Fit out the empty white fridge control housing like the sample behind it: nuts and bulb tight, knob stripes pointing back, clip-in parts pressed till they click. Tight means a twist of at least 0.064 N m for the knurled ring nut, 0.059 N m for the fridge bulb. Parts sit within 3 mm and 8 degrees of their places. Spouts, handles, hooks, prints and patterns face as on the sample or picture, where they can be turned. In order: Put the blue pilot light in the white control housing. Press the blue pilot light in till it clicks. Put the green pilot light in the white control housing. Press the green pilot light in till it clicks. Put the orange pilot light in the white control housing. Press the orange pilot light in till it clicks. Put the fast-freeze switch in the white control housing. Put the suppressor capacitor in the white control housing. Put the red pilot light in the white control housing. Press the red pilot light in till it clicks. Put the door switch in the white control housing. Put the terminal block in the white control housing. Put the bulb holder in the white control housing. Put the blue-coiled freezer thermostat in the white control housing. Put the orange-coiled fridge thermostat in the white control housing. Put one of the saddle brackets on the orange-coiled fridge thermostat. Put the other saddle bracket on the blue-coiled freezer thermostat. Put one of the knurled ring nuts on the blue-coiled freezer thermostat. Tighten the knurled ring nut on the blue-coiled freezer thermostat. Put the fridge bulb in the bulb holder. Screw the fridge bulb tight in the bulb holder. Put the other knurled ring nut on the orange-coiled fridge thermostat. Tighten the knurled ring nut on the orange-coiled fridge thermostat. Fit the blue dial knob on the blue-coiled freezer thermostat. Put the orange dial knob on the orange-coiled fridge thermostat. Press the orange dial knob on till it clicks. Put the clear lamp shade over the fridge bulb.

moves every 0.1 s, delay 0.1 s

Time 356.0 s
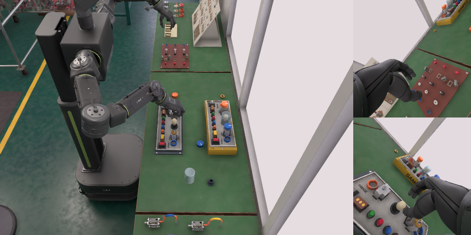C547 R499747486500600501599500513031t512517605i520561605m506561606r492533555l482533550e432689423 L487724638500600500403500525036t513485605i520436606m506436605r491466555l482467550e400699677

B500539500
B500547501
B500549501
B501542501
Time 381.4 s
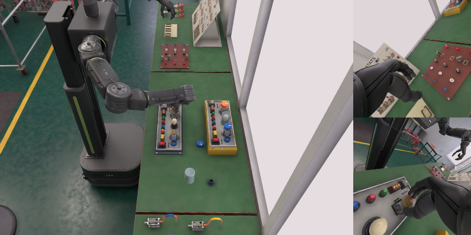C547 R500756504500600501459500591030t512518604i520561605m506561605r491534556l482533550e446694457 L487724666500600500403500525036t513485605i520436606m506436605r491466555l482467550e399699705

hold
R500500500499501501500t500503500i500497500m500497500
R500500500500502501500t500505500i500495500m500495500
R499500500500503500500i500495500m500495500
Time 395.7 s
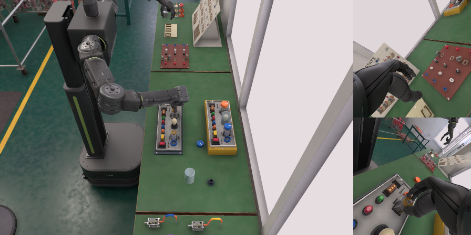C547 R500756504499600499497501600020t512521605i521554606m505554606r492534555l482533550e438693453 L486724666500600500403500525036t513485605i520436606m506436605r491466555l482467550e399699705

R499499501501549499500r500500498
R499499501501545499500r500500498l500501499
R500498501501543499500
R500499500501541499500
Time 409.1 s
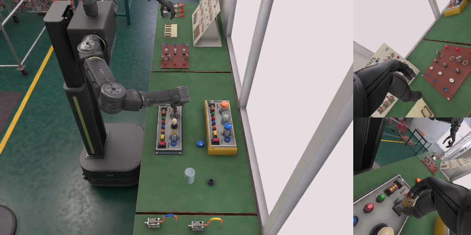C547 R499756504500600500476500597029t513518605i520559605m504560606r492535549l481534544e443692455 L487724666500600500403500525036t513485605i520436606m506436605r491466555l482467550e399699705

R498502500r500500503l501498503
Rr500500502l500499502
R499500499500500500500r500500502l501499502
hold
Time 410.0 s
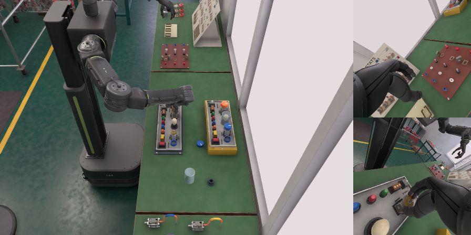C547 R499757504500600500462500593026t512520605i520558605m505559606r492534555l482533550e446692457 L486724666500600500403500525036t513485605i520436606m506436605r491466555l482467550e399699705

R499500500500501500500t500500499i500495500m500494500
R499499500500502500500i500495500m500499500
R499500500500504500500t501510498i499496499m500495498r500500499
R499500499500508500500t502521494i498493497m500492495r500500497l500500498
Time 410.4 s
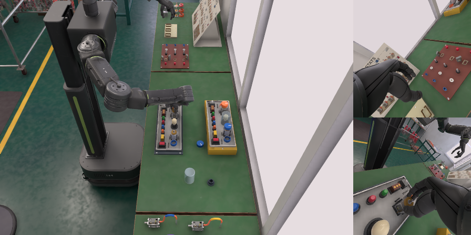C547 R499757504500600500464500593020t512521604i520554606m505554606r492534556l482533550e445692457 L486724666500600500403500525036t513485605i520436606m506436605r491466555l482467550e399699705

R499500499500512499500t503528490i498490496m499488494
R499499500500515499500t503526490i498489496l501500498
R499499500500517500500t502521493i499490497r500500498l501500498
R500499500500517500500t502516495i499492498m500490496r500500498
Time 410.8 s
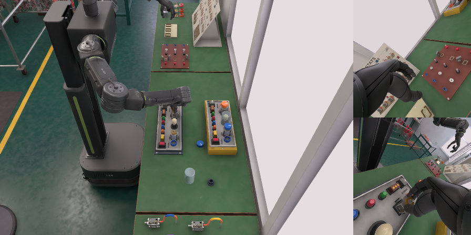C547 R499757504500600500476500597017t512525604i520553605m505555605r492534553l482533548e442692455 L486724666500600500403500525036t513485605i520436606m506436605r491466555l482467550e399699705

R500499500500517500500t504519493i499492497m500488495r500500498l500500498
R500499500500513499500t505522492i498492497m500487495r500500498l500500498
R500499500501510500500t506525490i498490496m499486494r500500498
R499499500500507500500r500500498l500500498
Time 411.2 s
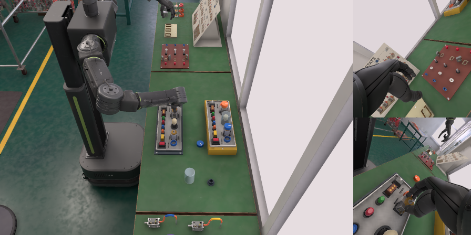C547 R499757504500600500496500600017t510524604i521552605m505555605r492534551l482533546e438692453 L486724666500600500403500525036t513485605i520436606m506436605r491466555l482467550e399699705

R499499500500506500500t507524491r500501498l500501498
R499499500500505499500
R499499500500506499500
R499499500500506500500
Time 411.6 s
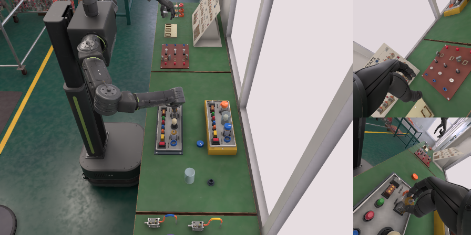C547 R499757504500600500503500600016t510525604i521552605m504554605r492534548l482534544e436692452 L486724666500600500403500525036t513485605i520436606m506436605r491466555l482467550e399699705

R499499500500506500500t509524490i497490496r499501499l500501499
R499499500500506500500
R500499500500506500500
R499499500500499500500
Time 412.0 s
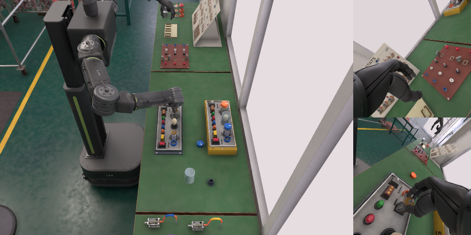C547 R499757504500600500510500599015t509525604i520552605m504555605r492535547l482535543e435692451 L486724666500600500403500525036t513485605i520436606m506436605r491466555l482467550e399699705

hold
hold
Rt510524491i498489496m501486494r500501500
hold
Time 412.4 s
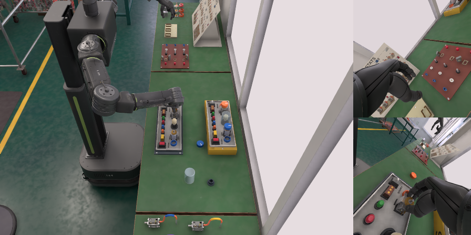C547 R499757504500600500509500600016t509525604i520553605m504555605r491535547l482535543e435692452 L487724666500600500403500525036t513485605i520436606m506436605r491466555l482467550e399699705

Rt508518494i498491497m500489496
Rt502506499i499497500m499496499
Rt499500500i500501500m499500500r500499500
Rt500499500i500502500m499501500
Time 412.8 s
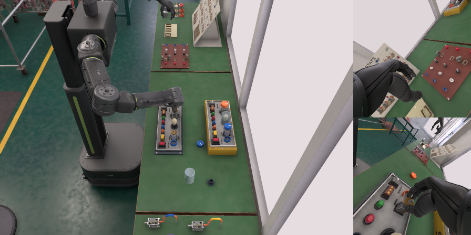C547 R499757504500600500509500600017t510524604i521553605m504555606r491536547l482535543e435692452 L486724666500600500403500525036t513485605i520436606m506436605r491466555l482467550e399699705

Rt500499500i500502500m500502500
Rt501498500i500502500m500502500
Rt501494500i500506500m500505500r500500501l500500501
Rt502489500i499513500m500510500r500498502l500499503
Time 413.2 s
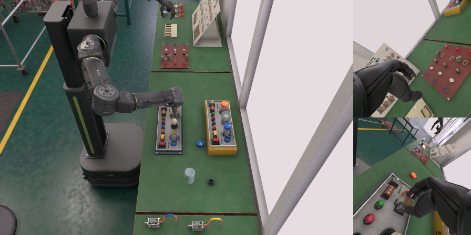C547 R499757504500600500509500600021t509522604i521555605m504557606r492535547l482535542e435692452 L486724666500600500403500525036t513485605i520436606m506436605r491466555l482467550e399699705

Rt503489500m501510499r500499505l500498505
Rl500499503
Rr500500503
Rr500500502l500500501
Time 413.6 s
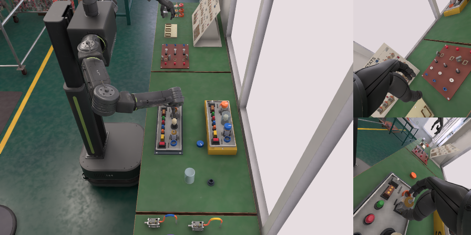C547 R499757504500600500510500600043t512511604i520567605m505567605r492534551l482533547e435692452 L486724666500600500403500525036t513485605i520436606m506436605r491466555l482467550e399699705

hold
Rr500500502
R499499500l501500501
Rr500500502l501500501
R499497500500501500500l500500501
R500485499500503500500l500500501
R502474496500508500500l500500501
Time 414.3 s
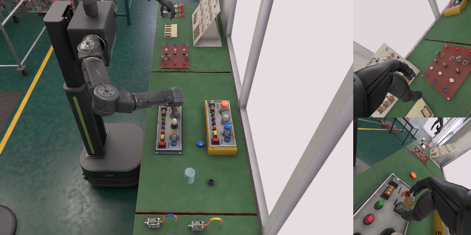C547 R499757504500600500510500600045t512510604i520568605m505568605r492534555l482533548e435692451 L486724666500600500403500525036t513485605i520436606m506436605r491466555l482467550e399699705

R508472487500521500500
R515478478500535500500
R519486473500544500500l500500501
R519492472500547499500
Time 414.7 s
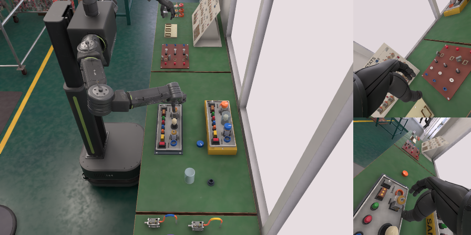C547 R502748500500600499532501595045t512510604i520568605m505568605r492534555l482533549e430691450 L486724666500600500403500525036t513485605i520436606m506436605r491466555l482467550e399699705

R519497473500547499500
R518499474500547499500
R517500475500547499500
R517500476500547499500
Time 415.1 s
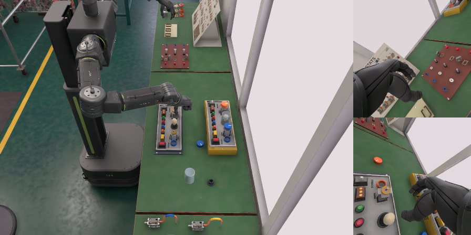C547 R509746490499600500579501562045t512510604i520568605m505568605r492534555l482533550e424691448 L486724666500600500403500525036t513485605i520436606m506436605r491466555l482467550e399699705

R516501477500547499500
R516501477500548499500e512496503 Le501500500
R517502477499548499500
R517502476499548499500
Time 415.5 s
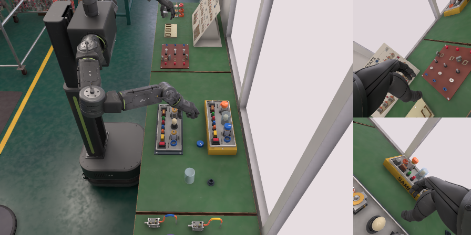C547 R515747482499600501600501508045t512510604i520568605m505568605r492534555l482533550e425691448 L486724666500600500403500525036t513485605i520436606m506436605r491466555l482467550e399699705

R517504476499547500500
R517505476499548500500
R517507476499548500500e536498515
R517509476499548500500e540499518
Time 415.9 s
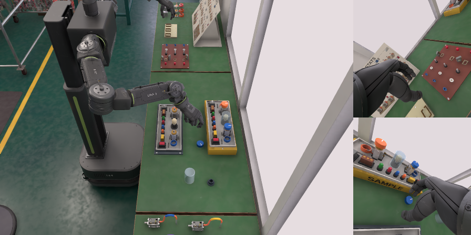C547 R522748473499600501588501452045t512510604i520568605m505568605r492534555l482533550e434690451 L486724666500600500403500525036t513485605i520436606m506436605r491466555l482467550e399699705

R517514476499547500500e543496523
R516519477499546500500e546491528
R513523481498541500500e545489531
R509522486498534500500e537496528
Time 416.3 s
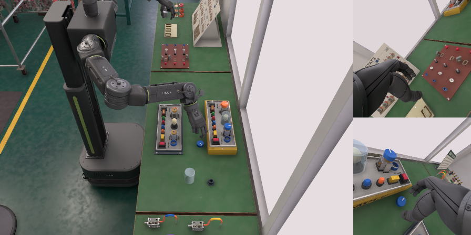C547 R528753465500600502547502412045t512510604i520568605m505568605r492534555l482533550e448688458 L486724666500600500403500525036t513485605i520436606m506436605r491466555l482467550e399699705

R504515492498521500500e524501519
R500508497499510500500
hold
hold
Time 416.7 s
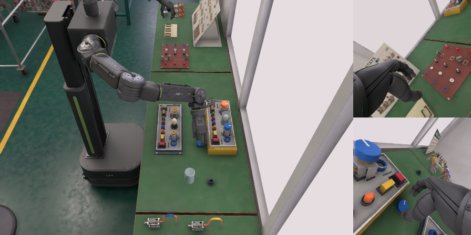C547 R531759461500600500517500401045t512510604i520568605m505568605r492534555l482533550e458687465 L487724666500600500403500525036t513485605i520436606m506436605r491466555l482467550e399699705

hold
R498506500
R497512500
R497518499
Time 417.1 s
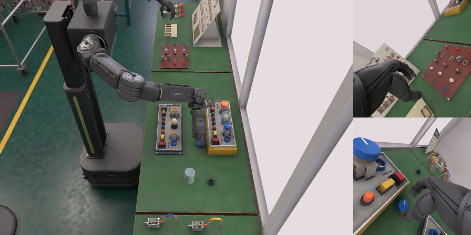C547 R530760461500600500517500401045t512510604i520568605m505568605r492534555l482533550e458688466 L486724666500600500403500525036t513485605i520436606m506436605r491466555l482467550e399699705

R498519499
R498516500
R499511500
R499506500
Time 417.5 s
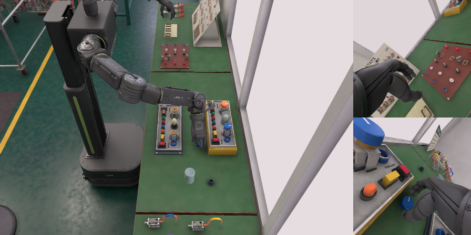C547 R530766461500600500517500401045t512510604i520568605m505568605r492534555l482533550e459691466 L486724666500600500403500525036t513485605i520436606m506436605r491466555l482467550e399699705

hold
hold
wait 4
R499498500
hold
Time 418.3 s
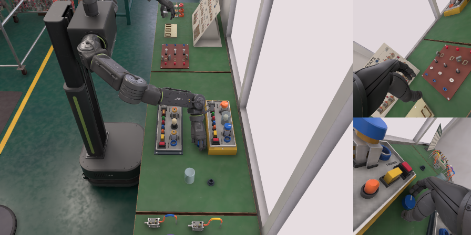C547 R530768461500600500517500401045t512510604i520568605m505568605r492534555l482533550e459691467 L486724666500600500403500525036t513485605i520436606m506436605r491466555l482467550e399699705

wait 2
Rt500503500i500497500m500498500
Rt500506500i500495500m500495500
Ri500495500
Rt500505500i500495500m500496500
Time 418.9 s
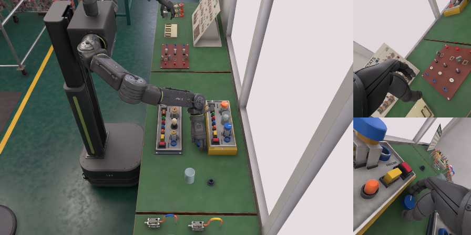C547 R530768461500600500517500401041t512512604i520566605m505566605r492534555l482533550e459691467 L486724666500600500403500525036t513485605i520436606m506436605r491466555l482467550e399699705

Rt500504500i500496500m500496500
Rt500504500i500496500m500496500
Ri500496500m500496500
Rt500504500i500496500m500496500
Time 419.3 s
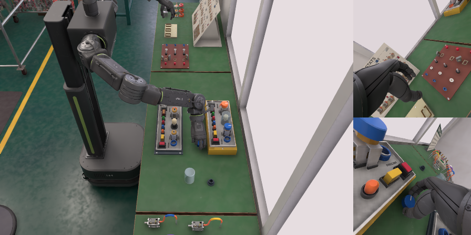C547 R530768461500600500517500401030t512518604i520560605m505561605r492534555l482533550e459691467 L486724666500600500403500525036t513485605i520436606m506436605r491466555l482467550e399699705

Rt500499500i500501500m500496500
Rt501503500i500499500m500499500
Rt501511498i499495499m500497499r500500498l501500499
Rt502519495i499492498m500494497l501500498
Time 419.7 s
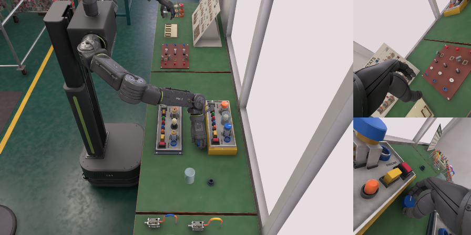C547 R530768461500600500517500401029t513518605i520559605m505559605r492534555l482533550e459691467 L486724666500600500403500525036t513485605i520436606m506436605r491466555l482467550e399699705

Rt501514497i499494499m500495498r500500497
R499496500t500514497i499492498m500493498l500500498
R499492500r500500498l500500498
R499484500r500500498
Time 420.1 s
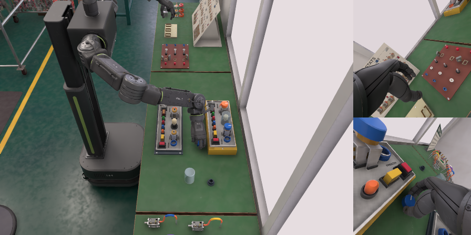C547 R530767461500600500517500401026t513520604i520558605m505559605r492534552l482533548e459691466 L486724666500600500403500525036t513485605i520436606m506436605r491466555l482467550e399699705

R499480500t501514496r500500498l501500498
R499484500t501515496m500493498r500500498
R499491500i499492498m500492498r500500498l500500498
Rt501515496r500500498
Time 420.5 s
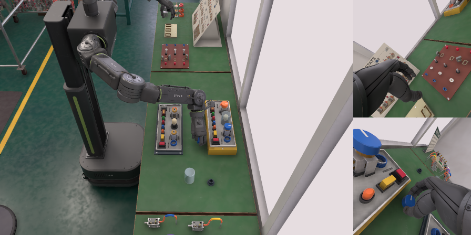C547 R530762461500600500517500401025t512520604i520558605m505558605r492533550l483533546e458689465 L486724666500600500403500525036t513485605i520436606m506436605r491466555l482467550e399699705

Rt501516496i499491498m500492497r500501498l500500498
Rl500501498
R499497500500498500500t502517496m500491497
R497487500500492500500t502517495r500501499
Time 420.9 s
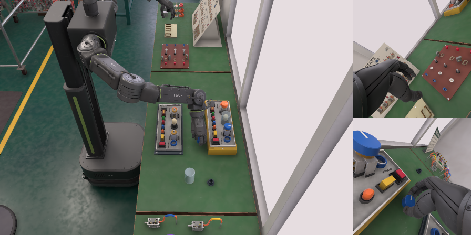C547 R530761461500600500517500401025t512520604i520558605m505558605r492534548l482534543e458689465 L487724666500600500403500525036t513485605i520436606m506436605r491466555l482467550e399699705

R494475501500485500500t502518495i499491498l500501500e482485487
R486465503501475500500
R477461506501466500500t501519495i499490498m500491497r499501499
R467466508500460500500
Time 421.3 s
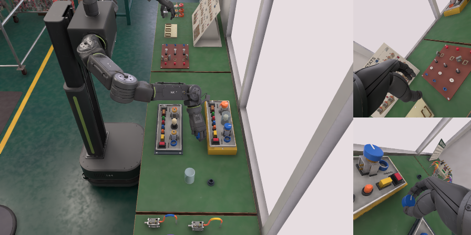C547 R527752462500600500538500407025t513520604i520558605m505558605r492535547l482535543e452685461 L487724666500600500403500525036t513485605i520436606m506436605r491466555l482467550e399699705

R461475510500458500500
R456484511500457500500
R454492512501458500500
R454501512501460500500
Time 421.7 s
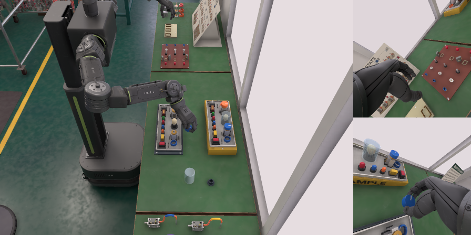C547 R514744465500600500579500438025t512520604i520557606m505558605r491536547l482535543e430686450 L486724666500600500403500525036t513485605i520436606m506436605r491466555l482467550e399699705

R458509511500465500500
R470516508500474500500
R483519504501483500500
R493514501501491501500
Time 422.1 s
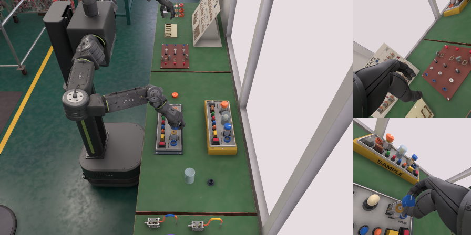C547 R501747469500600500596500473025t512520604i520557606m505558605r491536547l482535543e409694446 L486724666500600500403500525036t513485605i520436606m506436605r491466555l482467550e399699705

R497507500
Rt503519494r500501500
hold
hold
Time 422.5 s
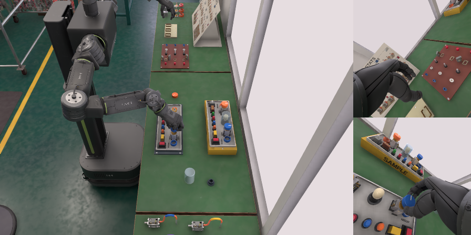C547 R500750469499600500598501479025t512520604i520557606m505558605r491536547l482535543e407694446 L487724666500600500403500525036t513485605i520436606m506436605r491466555l482467550e399699705

R499499500500502499500
R499500500500504499500
R499503500
R499505500
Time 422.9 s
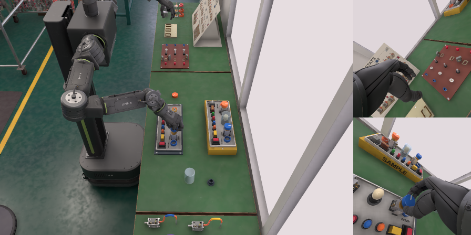C547 R500750469500600500597500476025t513521604i520558606m505558605r491536547l482535543e407694446 L487724666500600500403500525036t513485605i520436606m506436605r491466555l482467550e399699705

R499506500
R499506500
R499506500
R499505500
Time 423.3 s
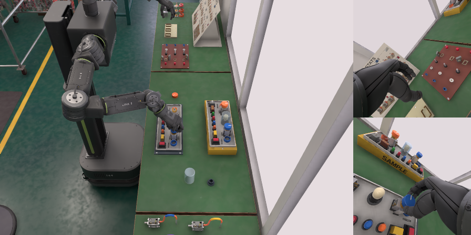C547 R500753469500600500597500475025t513521604i520558606m505558605r491536547l482535543e408694446 L486724666500600500403500525036t513485605i520436606m506436605r491466555l482467550e399699705

R499503500
hold
hold
Rt501514497i499492498m500493498
R499499500t500505499i499497499m500498499
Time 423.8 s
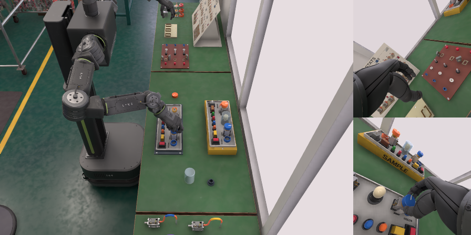C547 R500754469500600500597500475025t513521604i520558606m505558605r491536547l482535543e408694446 L486724666500600500403500525036t513485605i520436606m506436605r491466555l482467550e399699705

Rt500499500i500501500m500501500
R499498500t500499500i500502500
R499494500t500499500i500502500m500502500
R499490500t500498500i500502500m500502500
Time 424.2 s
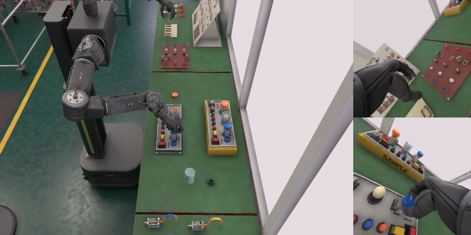C547 R500753469500600500597500475028t513518604i520559606m505559605r491536547l482535543e408694446 L487724666500600500403500525036t513485605i520436606m506436605r491466555l482467550e399699705

R500489500t500495500i500506500m500506500r500499501l500500501
R503490499t500495500r500500503l500500502
R510492498r500499504l500498504
R515495497r500497504l500499503
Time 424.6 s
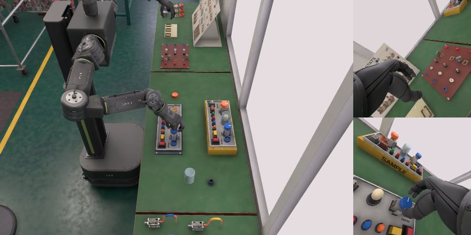C547 R500750469500600500597500475037t513514604i521564606m505564605r491536548l481535544e408694446 L486724666500600500403500525036t513485605i520436606m506436605r491466555l482467550e399699705

R516499496i499500500r500498504l501498504
R513502497r500499504l501499503
R507504498
R502504499
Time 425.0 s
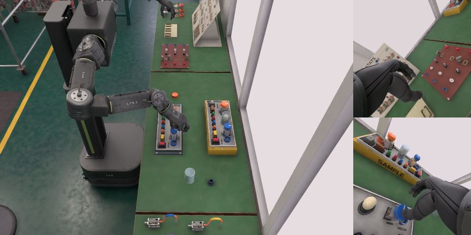C547 R506750467500600500597500475040t513513604i520566606m505566605r491534553l482533548e413692446 L487724666500600500403500525036t513485605i520436606m506436605r491466555l482467550e399699705

R499505499r500500501l500500501
R499505499
R499506499
R499508499
